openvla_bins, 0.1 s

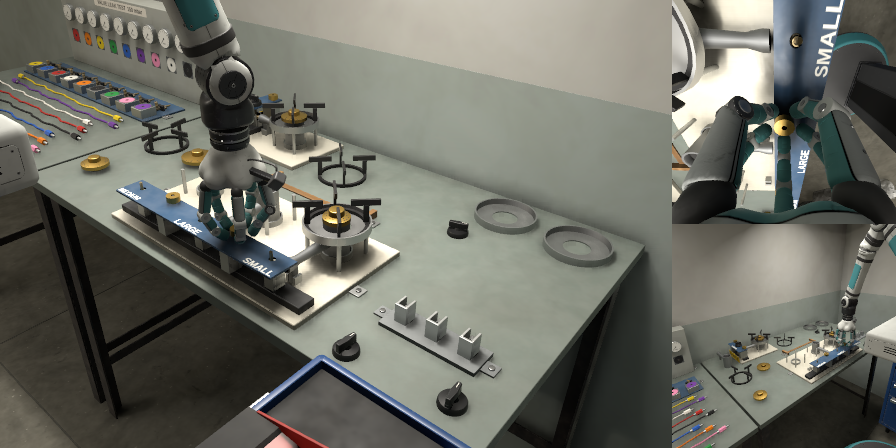R -162 6 972, -1 86 51, -100 -4 4, 32, tips 0 -24 146, 24 -7 146, 14 19 147, -14 19 147, -23 -7 146. Base. Camera 589, 0 -86 -51

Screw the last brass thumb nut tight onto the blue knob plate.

128 128 128 128 112 119 36 128 128 128 128 128 128 128 128 128 128 128 128 128 128 128 128 128 128
